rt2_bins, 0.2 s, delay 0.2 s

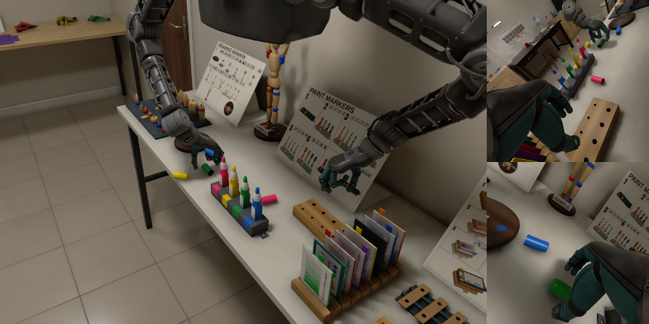R 8 -224 838, 0 -1 -100, -97 23 -1, 65, tips 16 6 125, 23 86 126, 6 86 126, -10 40 66. L -80 271 962, -1 0 -100, -71 71 0, 41, tips 15 -19 124, 23 -75 125, 7 -75 125, -10 -41 66. Base. Camera 683 706 1585, -57 -62 -54, -74 67 1

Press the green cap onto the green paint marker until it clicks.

0 128 127 125 128 128 131 111 128 130 128 128 125 128 128 125 128 128 128 128 128 128 128 128 128 128 146 128 128 128 128 128 128 128 128 128 128 128 128 128 128 128
